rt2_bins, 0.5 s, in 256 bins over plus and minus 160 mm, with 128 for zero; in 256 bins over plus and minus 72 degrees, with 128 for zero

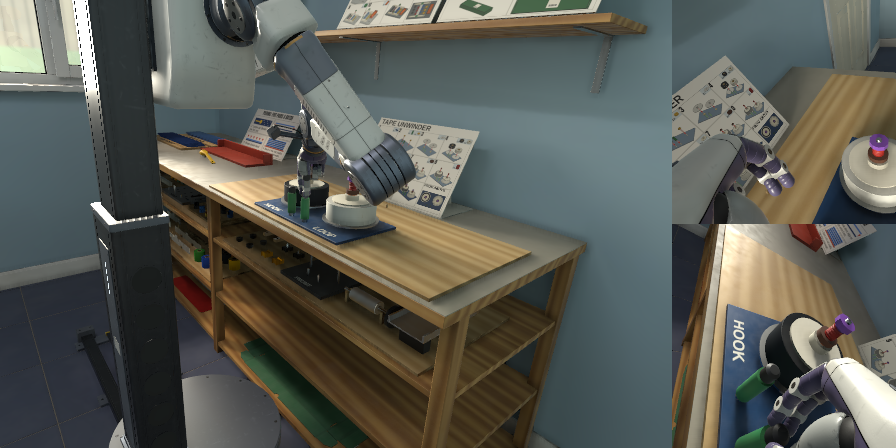R 325 -24 907, 2 -1 -100, 50 87 0, 11, tips 15 34 124, 23 60 125, 6 60 125, -10 42 56, -22 42 51. L 460 110 1082, -19 -26 -95, -78 63 -2, 45, tips 15 -17 124, 23 -77 126, 7 -77 125, -10 -40 66, -21 -39 59. Base. Camera -333 -915 1208, 62 71 -33, 77 -64 5

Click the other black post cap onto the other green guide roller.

0 128 128 118 128 128 128 255 132 148 115 127 118 123 127 119 123 127 129 128 128 128 128 128 128 128 128 128 128 134 128 128 128 128 128 128 128 128 128 128 128 128 128 128 128 128 128 128
